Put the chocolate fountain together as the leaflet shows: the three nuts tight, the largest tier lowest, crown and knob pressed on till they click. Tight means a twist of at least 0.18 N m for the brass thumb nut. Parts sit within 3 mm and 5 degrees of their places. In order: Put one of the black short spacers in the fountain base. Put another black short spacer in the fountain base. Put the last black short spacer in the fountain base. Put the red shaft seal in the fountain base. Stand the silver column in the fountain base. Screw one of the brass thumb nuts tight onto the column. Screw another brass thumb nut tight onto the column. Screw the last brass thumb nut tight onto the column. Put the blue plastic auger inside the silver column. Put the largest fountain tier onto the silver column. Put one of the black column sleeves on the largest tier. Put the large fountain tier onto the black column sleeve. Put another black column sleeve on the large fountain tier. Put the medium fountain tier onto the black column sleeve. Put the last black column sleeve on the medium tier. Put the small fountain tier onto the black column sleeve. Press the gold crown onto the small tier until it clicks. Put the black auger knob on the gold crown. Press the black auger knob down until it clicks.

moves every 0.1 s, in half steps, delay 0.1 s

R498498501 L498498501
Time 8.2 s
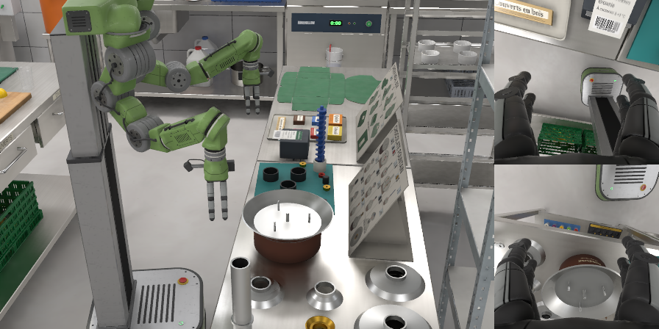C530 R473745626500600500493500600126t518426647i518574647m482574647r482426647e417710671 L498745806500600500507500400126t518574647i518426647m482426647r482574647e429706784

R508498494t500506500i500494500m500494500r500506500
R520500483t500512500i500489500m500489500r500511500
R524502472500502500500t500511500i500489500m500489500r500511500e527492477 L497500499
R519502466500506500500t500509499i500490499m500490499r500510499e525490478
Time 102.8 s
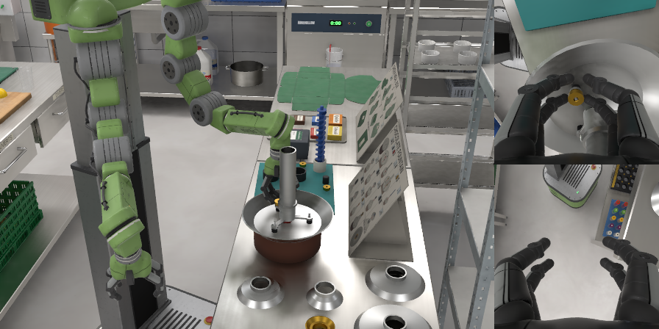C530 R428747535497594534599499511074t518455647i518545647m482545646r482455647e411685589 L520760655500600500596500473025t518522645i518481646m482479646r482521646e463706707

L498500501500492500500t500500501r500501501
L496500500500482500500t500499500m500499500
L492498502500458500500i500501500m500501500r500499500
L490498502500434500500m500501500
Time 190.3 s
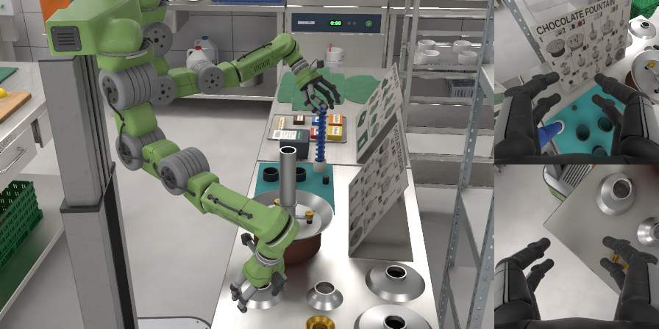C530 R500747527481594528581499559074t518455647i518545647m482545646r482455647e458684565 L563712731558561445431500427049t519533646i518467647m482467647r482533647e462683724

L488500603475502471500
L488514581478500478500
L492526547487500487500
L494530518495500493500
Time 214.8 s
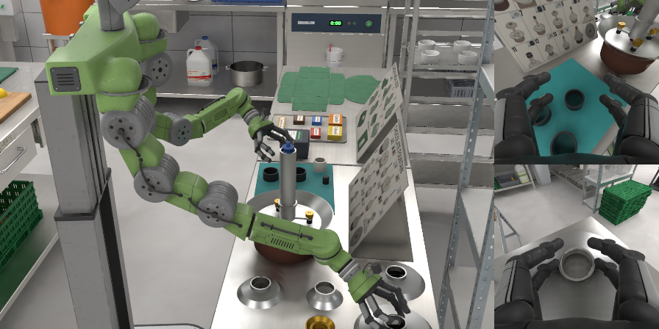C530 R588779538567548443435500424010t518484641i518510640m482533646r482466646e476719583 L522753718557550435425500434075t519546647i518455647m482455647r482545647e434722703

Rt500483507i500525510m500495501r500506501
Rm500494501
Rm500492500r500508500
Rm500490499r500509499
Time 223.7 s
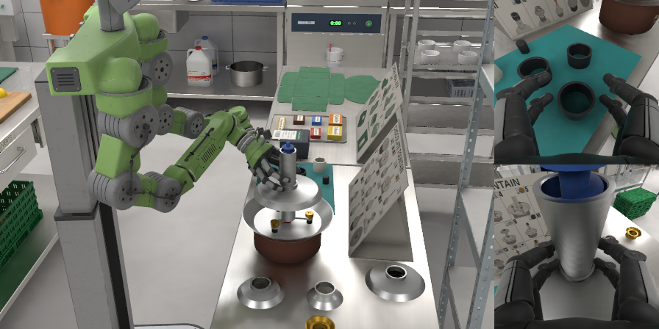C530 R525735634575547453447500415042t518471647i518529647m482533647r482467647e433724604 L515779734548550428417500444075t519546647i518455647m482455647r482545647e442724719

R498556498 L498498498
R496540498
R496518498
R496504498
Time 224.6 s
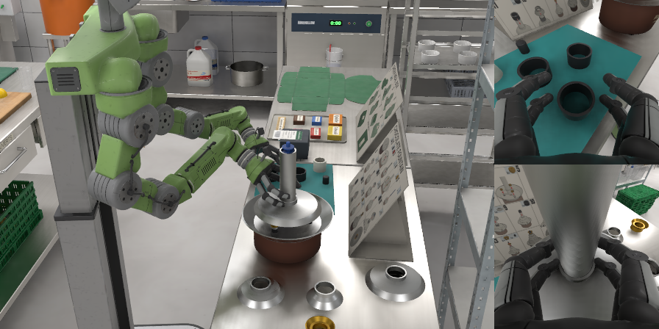C530 R525744634575547453447500415065t518458647i518540647m482539647r482461647e432726603 L515779734548550428417500444075t519546647i518455647m482455647r482545647e442724719

Rm500516499r500484499
Rm500501500r500499500
Rm500496500r500505500
Rm500494500
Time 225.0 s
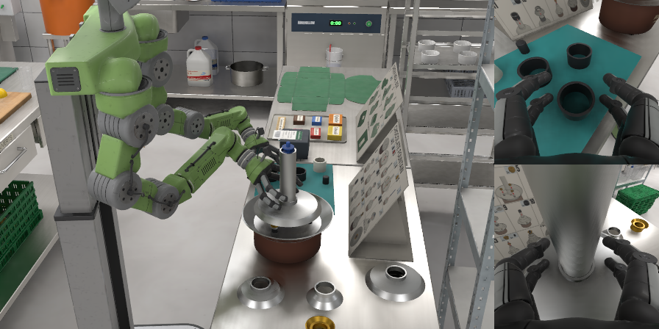C530 R525744634575547453447500415075t518454647i518546647m482550647r482450647e432726603 L515779734548550428417500444075t519546647i518455647m482455647r482545647e442724719

hold
Rm500498500
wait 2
Lm500516500r500484500
Lm500512502r500488502
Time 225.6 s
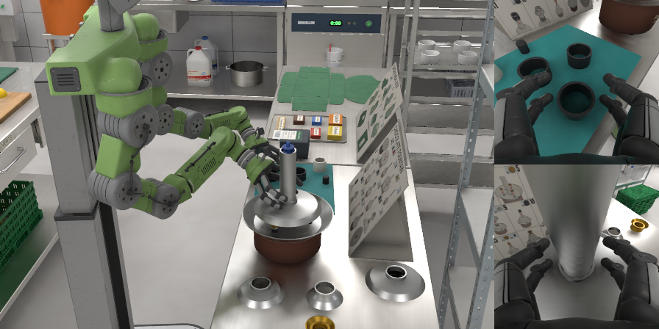C530 R525744634575547453447500415075t518454647i518546647m482546647r482453647e432726603 L515779734548550428417500444075t519546647i518455647m482458647r482542647e442724719

Lm500518498r500482498
Lm500518497r500482497
Lm500518497r500482497
hold
Lm500517497r500483497
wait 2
R485488507t500497500i500502500m500502500r500498500 L498480498
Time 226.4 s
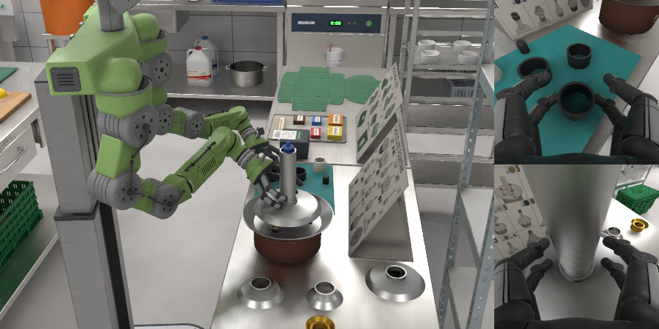C530 R525744634575547453447500415075t518454647i518546647m482546647r482453647e432726603 L515779734548550428417500444075t519546647i518455647m482466648r482534648e442724719

R470476515 L498458496
R449472527t500498500 L500432484500502500500
R431476531500496500500 L501414468498506500500
R427480509500484498500 L505404448498510500500
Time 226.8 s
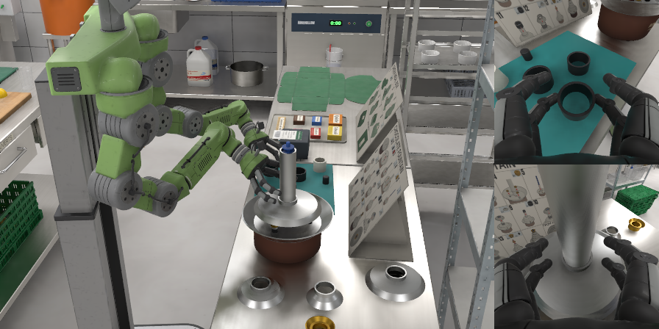C530 R517740639575547453447500415079t518452647i518547647m482548647r482452647e430725603 L516769732548550428417500445075t519546647i518455647m482466648r482534648e441720715

R432484475498470498500 L507402432498512500500
R446488432498458498500 L508404424498514500500
R464490402498450496500 L508410422498514500500
R491492389500454496500 L510412423498512500500
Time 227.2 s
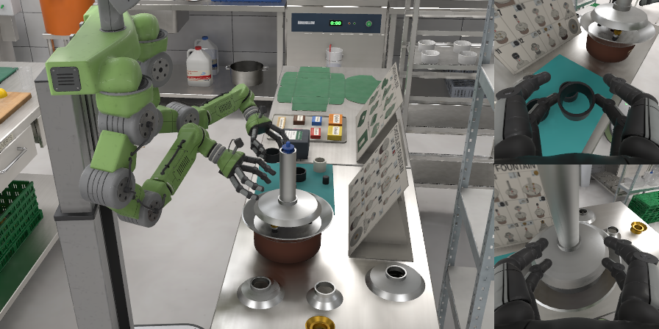C530 R504737632585545474471500404080t518452647i518548647m482548647r482451647e416725575 L517748718542550424412500452075t519546647i518455647m482466648r482534648e439713708

R519496387500464498500 L510412423498512498500
R546500400500476500500e421480468 L510414423498514498500e502508478
R569500416500486500500e446494521 L508414422498514500500e508524485
R592504429 L510416423496512500500e511510487
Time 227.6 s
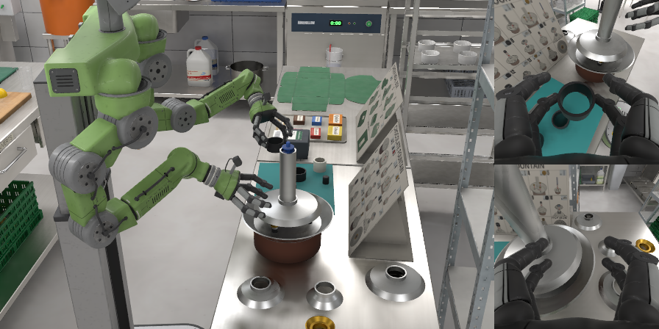C530 R510737610589545494494499400080t518452647i518548647m482548647r482451647e393721571 L519729700535551421409501460075t519546647i518455647m482466648r482534648e438712702

R607508436 L512414419496514500500e517496490
R612512445e531518549 L511414413498514500500e523492492
R615520453500502500500 L511412409498514500500e531492493
R619526460500506502500e560514522 L511412409498514500500e539488494
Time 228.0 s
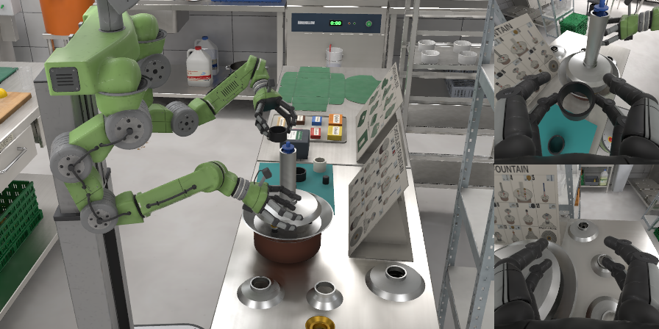C530 R533739598589545496496500400080t518452647i518548647m482548647r482451647e405724587 L521711683528550418405500468075t519546647i518455647m482466648r482534648e443711700

R618530468502506502500e557502514 L511414409498514500500e545486492
R617532475502506504500 L509414408498514500500e545476488
R617538479500508504500e572506507 L507418408498514500500e548472485
R614540483500506502500 L505424406498514500500e550470479
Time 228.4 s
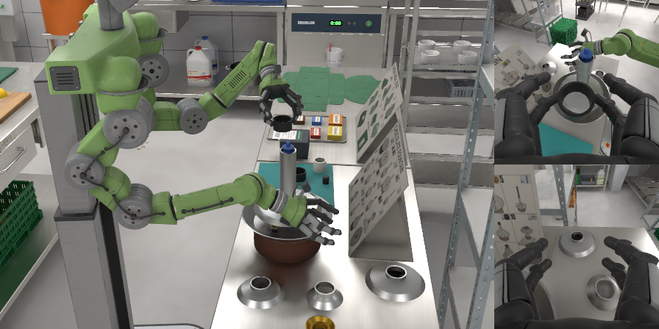C530 R559746591588546493492500400080t518452647i518548647m482548647r482451647e430724590 L523692663519550415402499478075t519546647i518455647m482466648r482534648e453706697

R614546487500506504500 L504430404498516498500
R611548491 L503452408500516498500
R609552497500504500500 L504482416500516500500
R597554500 L505518434498514500500
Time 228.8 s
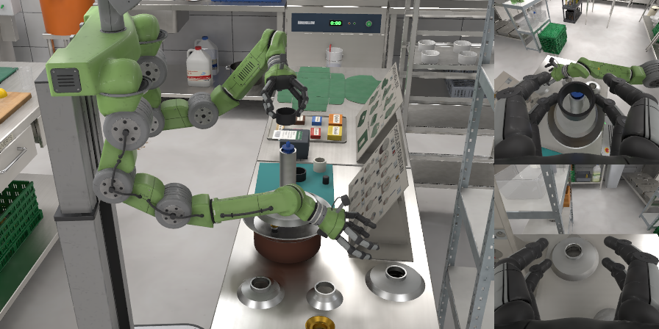C530 R584758588587548489488500401080t518452647i518548647m482548647r482451647e455724591 L524680643509550414401500490075t519546647i518455647m482466648r482534648e462700691

R580554502500502500500 L504550456498510500500
R554548503500502502500 L500556478500506500500
R524538504 L497546494
R504524502 L494528499
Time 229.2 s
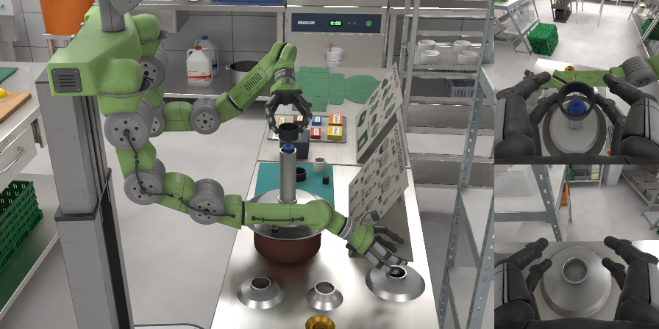C530 R599769588587548488486500401080t518452647i518548647m482548647r482451647e470722592 L525690634503550414400499497075t519546647i518455647m482466648r482534648e461705689

R498508502
hold
hold
hold
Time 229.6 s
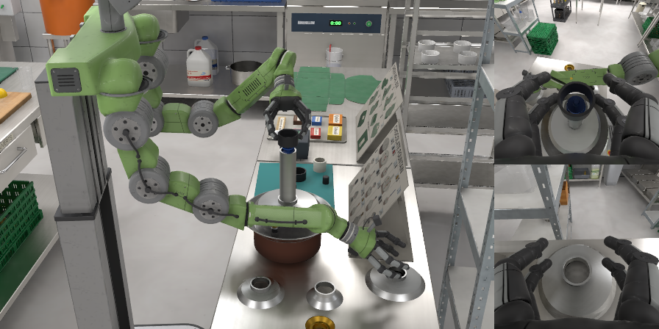C530 R600771589587548488486500401080t518452647i518548647m482548647r482451647e470722592 L525693634503550413400500497075t519546647i518455647m482466648r482534648e460706689

hold
R498498500
L496498502
hold
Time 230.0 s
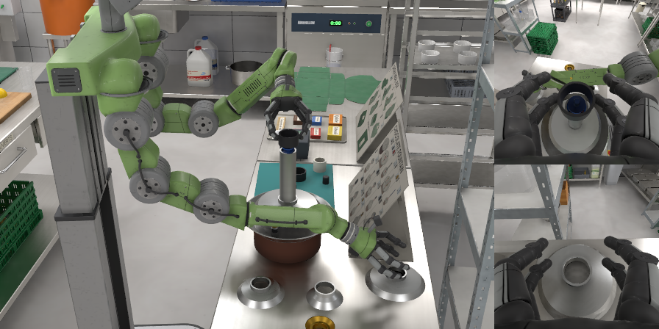C530 R600772589587548488486500401080t518452647i518548647m482548647r482451647e470722592 L525693634503550413400499497075t519546647i518455647m482466648r482534648e460706689

L498500502
hold
hold
hold
L496502498
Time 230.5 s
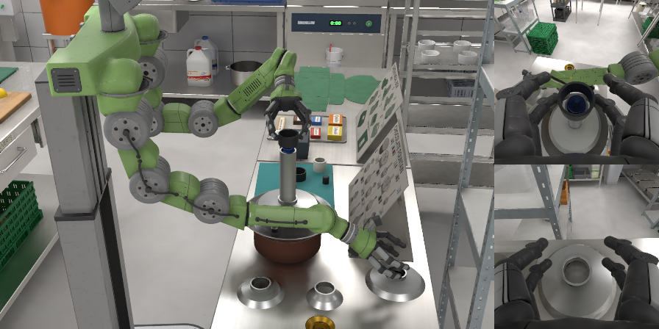C530 R600772589587548488486500401080t518452647i518548647m482548647r482451647e470722592 L525693634503550413400499497075t519546647i518455647m482466648r482534648e460706689

L496504498
L496506496
L496508496
L496508498
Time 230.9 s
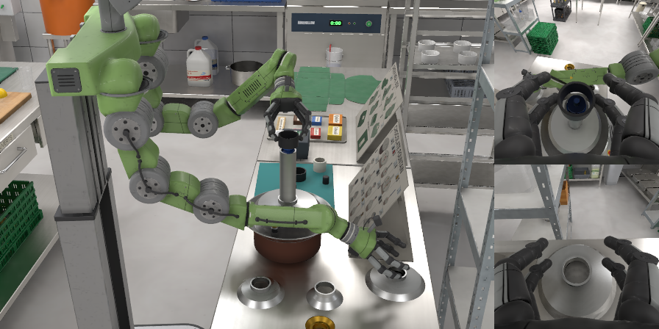C530 R600772589587548488486500401080t518452647i518548647m482548647r482451647e470722592 L525694634503550413400499497075t519546647i518455647m482466648r482534648e460707688

L496508500
L498510502
L498510502
L498508500
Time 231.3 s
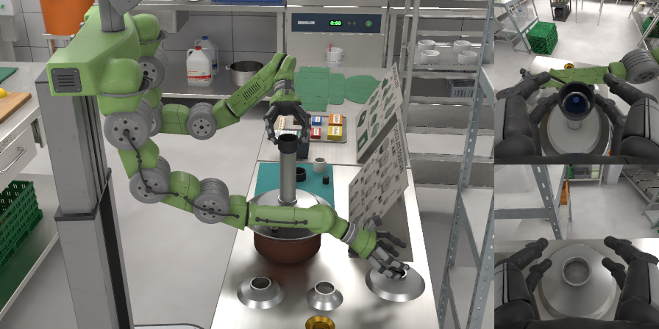C530 R600772588587548488486500401080t518452647i518548647m482548647r482451647e470722592 L525696634503550413400499497075t519546647i518455647m482466648r482534648e459709688

L498508500
L496510500
L496510500
L498508500
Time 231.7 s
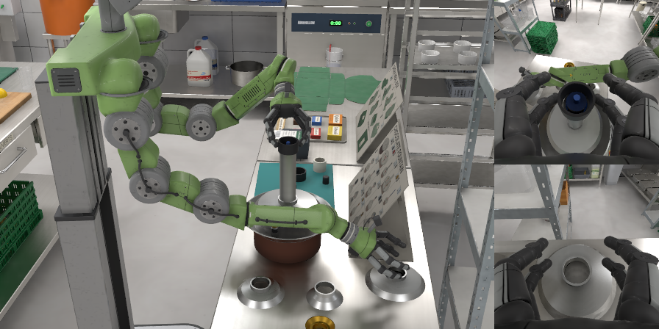C530 R600772588587548488486500401080t518452647i518548647m482548647r482451647e470722592 L525699633503550413400500497075t519546647i518455647m482466648r482534648e458710688

L498508500
hold
hold
R498500500t500501500 L498502502
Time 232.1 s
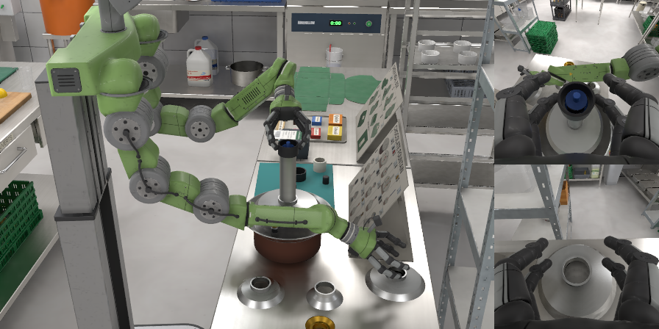C530 R600772589587548488486500401080t518452647i518548647m482548647r482451647e470722592 L525700633503550413400499497075t519546647i518455647m482466648r482534648e458710688

R498514500t500502500i500499500m500499500r500501500 L498516502
R498528502t500508500i500489500m500489500r500511500 L498532500
R498532504t500502500i500499500m500498500r500501500 L498548500
R498528504t500505499i500492499m500492499r500508499 L498560500
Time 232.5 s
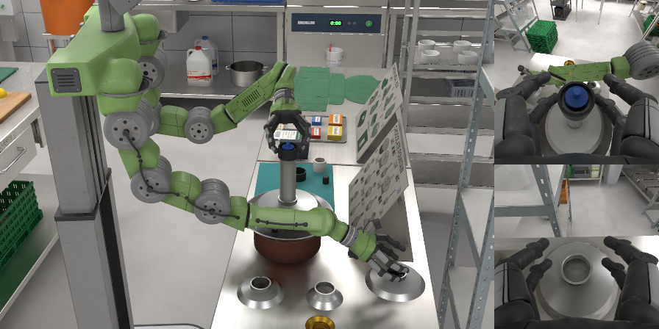C530 R600776589587548488486500401070t518456647i518543647m482543647r482456647e472723593 L525705633503550413400499497075t519546647i518455647m482466648r482534648e456714688

R496518502t500498500i500503500m500503500r500497500 L496566500
Ri500503500m500503500r500498500 L496566500
L498564500
L498564500
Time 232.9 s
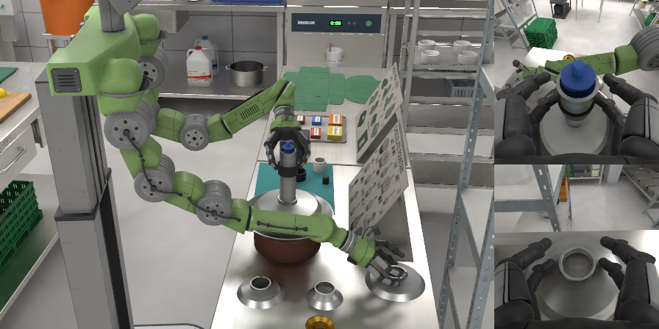C530 R600779589587548488486500401072t518455647i518544647m482544647r482456647e472724593 L525720633503550413400499497075t519546647i518455647m482466648r482534648e452720688

L498566502
L498564502
L498550500
L498536500
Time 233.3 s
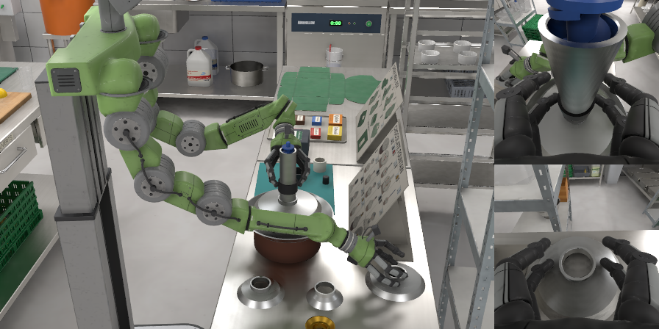C530 R600780589587548488486500401074t518455647i518545647m482545647r482455647e472724593 L525734633502550413400499497075t519546647i518455647m482466648r482534648e449724688

L496518500
hold
hold
Rt500506500i500495500m500495500r500505500
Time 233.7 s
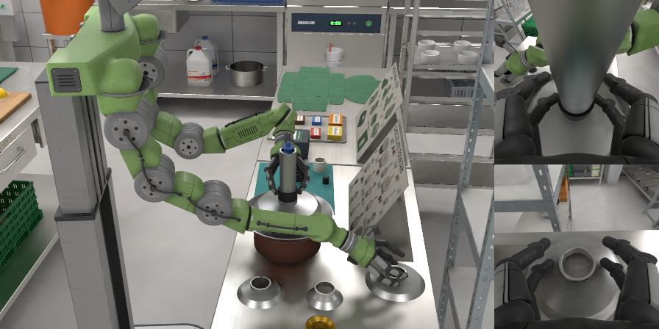C530 R600779589587548488486500401074t518455647i518545647m482545647r482455647e472724593 L525738633503550413400499497075t519546647i518455647m482466648r482534648e448725688

Rt500511500i500489500m500489500r500511500
Rt500512500i500488500m500488500r500511500
Rt500510500i500488500m500488500r500512500
Rt500508499i500488498m500488498r500512498
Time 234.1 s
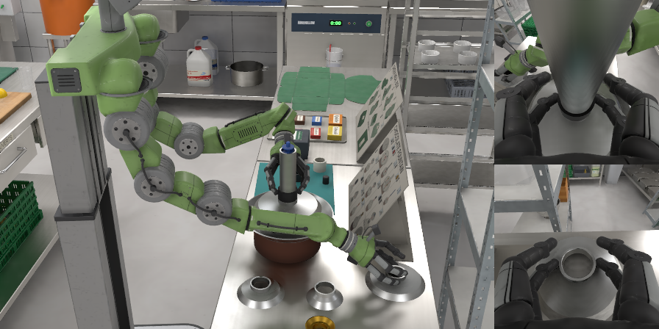C530 R600779589587548488486500401050t518468647i518533647m482536647r482465647e472724593 L524738633503550413400499497075t519546647i518455647m482466648r482534648e448725688

Rt500517495i500474492m500472492r500528492
R498500500t500526489i500463483m500457482r500542482
Rt500517493i500476490m500462486r500537486
Rt500486505i500519507m500494500r500505500
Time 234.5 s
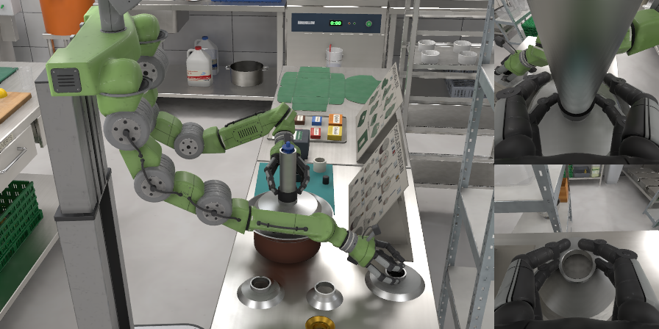C530 R600779589587548488486500401000t518490639i518502636m482534646r482467646e472724593 L525738633503550413400499497075t519546647i518455647m482466648r482534648e448725688

Ri500527511m500493500
Rm500492500r500506500
Rm500490500r500508500
Rm500489499r500510499
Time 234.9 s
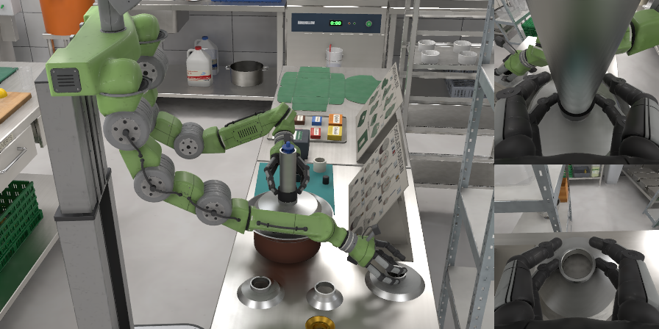C530 R600779589587548488486500401040t518471647i518528646m482535647r482465647e472724593 L524737633503550413400499497075t519546647i518455647m482466648r482534648e448725688

R498498500m500488499r500511499
Rm500487498r500512498
Rm500486498r500513498
Rm500485497r500514498
Rm500484497r500515498
Rm500483497r500516497
R498490500m500482496 Lm500509499r500491499
